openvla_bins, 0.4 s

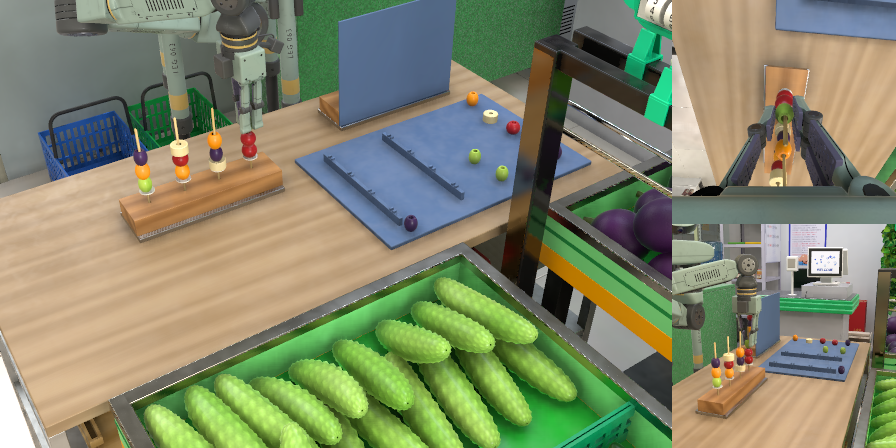R -167 -197 1534, 1 79 61, 60 49 -64, 21. Base. Camera 934, -1 -79 -61

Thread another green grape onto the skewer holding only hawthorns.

128 131 130 128 128 128 79 128 128 128
